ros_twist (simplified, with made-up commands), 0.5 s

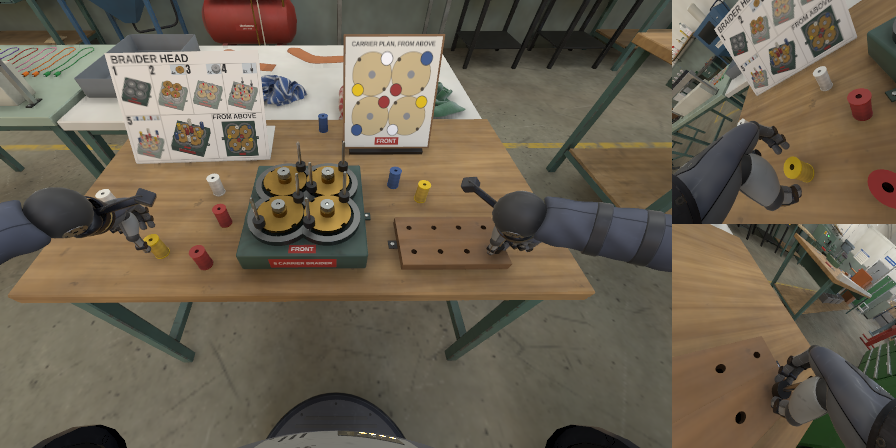R 477 -368 45, 0 0 -100, 54 -84 0, 18, tips 15 29 124, 24 62 125, 7 63 125, -10 40 59, -21 40 53. L 487 422 74, 0 0 -100, -93 -38 0, 54, tips 15 -13 124, 24 -81 126, 7 -81 125, -10 -40 66, -21 -39 60. Base. Head 0 52. Camera 126 0 573, 62 0 -78, 0 -100 0

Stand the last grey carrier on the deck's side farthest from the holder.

right_twist: {linear: {x: 0.003, y: 0.013, z: 0.136}, angular: {x: 0.00, y: 0.00, z: 0.11}}
right_gripper: {position: 0.003}
right_thumb: {thumb_x: 0.002, thumb_y: 0.009, thumb_z: -0.004}
right_index: {index_x: -0.001, index_y: -0.005, index_z: -0.001}
right_middle: {middle_x: -0.001, middle_y: -0.004, middle_z: 0.000}
right_ring: {ring_x: -0.001, ring_y: 0.002, ring_z: -0.004}
right_little: {little_x: -0.001, little_y: 0.002, little_z: -0.004}
left_twist: {linear: {x: 0.000, y: 0.000, z: 0.000}, angular: {x: 0.00, y: 0.00, z: 0.00}}
left_gripper: {position: 0.054}
left_thumb: {thumb_x: 0.000, thumb_y: 0.000, thumb_z: 0.000}
left_index: {index_x: 0.000, index_y: 0.000, index_z: 0.000}
left_middle: {middle_x: 0.000, middle_y: 0.000, middle_z: 0.000}
left_ring: {ring_x: 0.000, ring_y: 0.000, ring_z: 0.000}
left_little: {little_x: 0.000, little_y: 0.000, little_z: 0.000}
cmd_vel: {linear: {x: 0.000, y: 0.000}, angular: {z: 0.000}}
head: {pan: 0.00, tilt: 0.00}
